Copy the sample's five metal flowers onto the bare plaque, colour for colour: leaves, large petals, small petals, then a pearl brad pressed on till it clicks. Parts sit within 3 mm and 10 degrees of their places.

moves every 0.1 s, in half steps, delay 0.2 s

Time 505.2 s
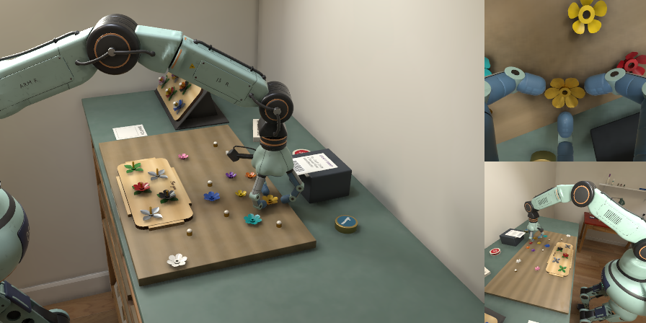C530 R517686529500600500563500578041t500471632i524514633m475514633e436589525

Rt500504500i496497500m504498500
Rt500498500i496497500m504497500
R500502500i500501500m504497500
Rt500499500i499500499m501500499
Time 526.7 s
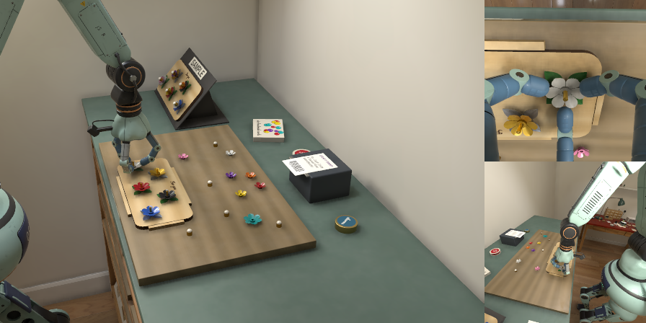C530 R432682563500600500517500599037t500472632i523513633m478512633e392545539

hold
hold
R500474500
R506452504t500504501i496498500m504498500
R530452519500508500500t500504500i497498499m503499499
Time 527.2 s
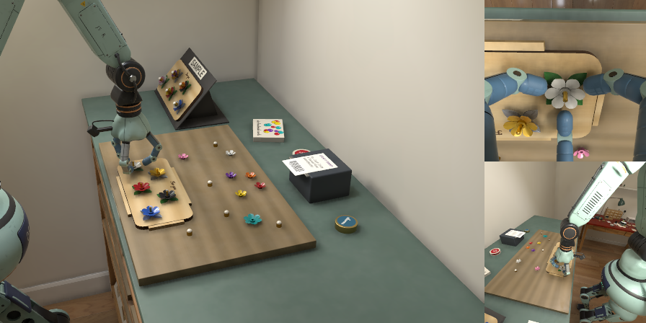C530 R432681563500600500517500599041t500472632i525514633m475514633e390544538

R559462535500516500500t500503500i497498500m503499500
R581478548500520502500t500502499i498499499m503499499
R587496554500522502500t500499500i500501500m500500501
R587508554500522500500t500501499i497499499m503498499
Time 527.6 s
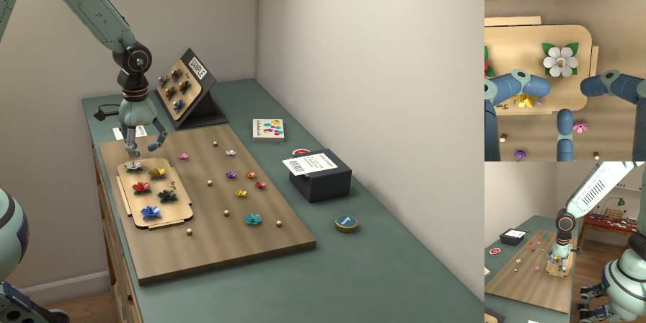C530 R441672568500600500525500597034t500475632i522512632m478513632e392545539

R581514550500520498500t500500501i500500501m500500501
R559524535500512498500
R534532521m499501500
R516522510
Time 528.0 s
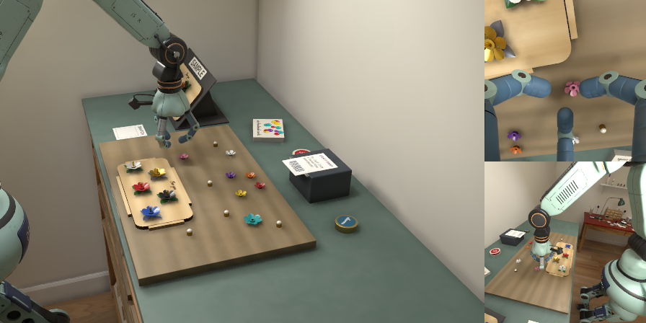C530 R459674579499600500539501592032t500476632i520512632m480512633e403555546

hold
hold
hold
hold
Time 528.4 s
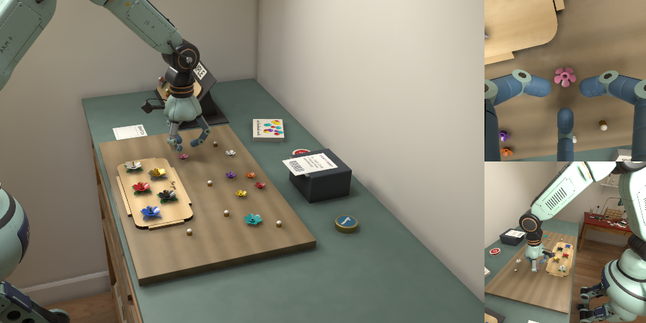C530 R462677581500600500540500592033t500476633i521512633m479512632e406557547

hold
R500512500500494500500
R498522500500488500500
R500526500500488500500
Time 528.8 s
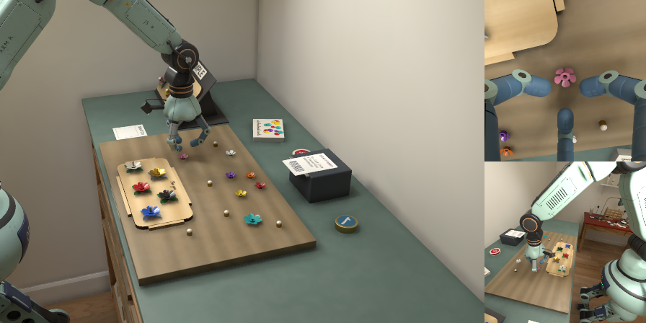C530 R462678581500600500538500592033t500476633i521512633m479512632e406557547

R500526500500490500500
R500526500500494500500
R500522500
R500512500
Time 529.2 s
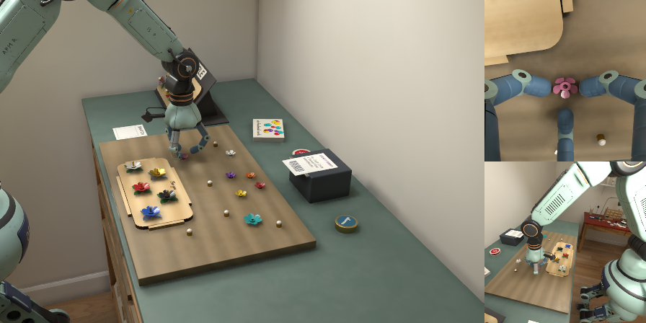C530 R462684581500600500531500595033t500476633i521512633m479512632e409560549

R500504500
hold
Rt500506499i495497499m504497500
hold
Ri495497500
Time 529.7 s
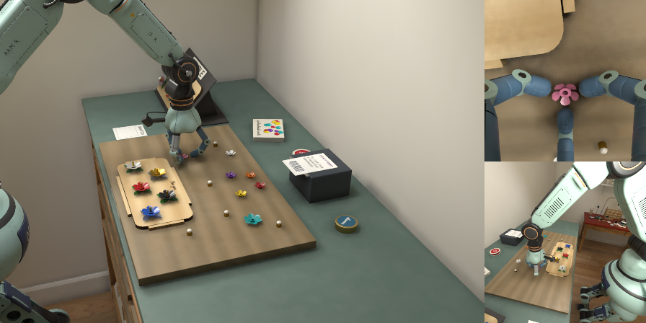C530 R462686581500600500531500595031t500477633i520512633m480512632e409561549

Rt500503500i496498500m504498500
Rt500498500i501500500m504498500
Ri501500500m504498500
Rt500500499i498499499m501500500
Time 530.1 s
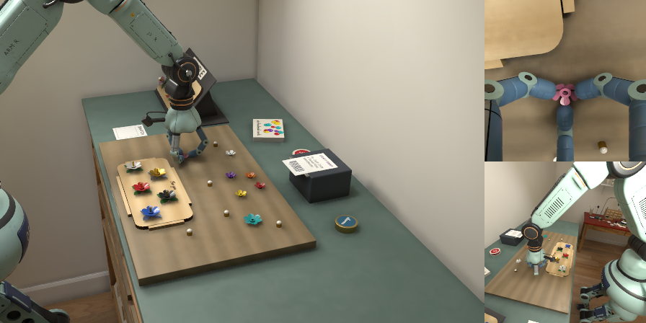C530 R462686581500600500531500595022t500480632i517510633m485509633e409561549

Rt500504499i495497498m502499498
Ri494497497m503498497
Rt500503499i497498498m502499498
Ri496497498
